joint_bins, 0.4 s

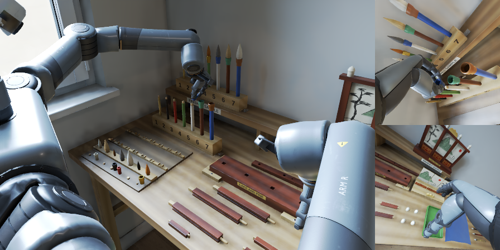R joints 40 93 -31 112 -103 63 -144, 538 -279 263, 0 0 -100, 100 0 0, 96, tips 17 -13 122, 29 106 123, 6 107 125, -18 107 121. L joints 88 70 -91 73 -119 72 -132, 668 409 224, -16 37 -91, -89 -45 -3, 13, tips 16 -32 123, 25 -61 125, 6 -61 124, -13 -42 57. Torso joints 649. Base. Camera 113 -542 711, 41 77 -49, 87 -49 -5

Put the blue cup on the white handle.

128 128 128 128 128 128 128 255 128 128 128 128 128 128 128 128 128 128 128 128 123 131 127 130 128 123 130 0 128 128 128 128 128 128 128 128 128 128 128 128 128 128 128 128
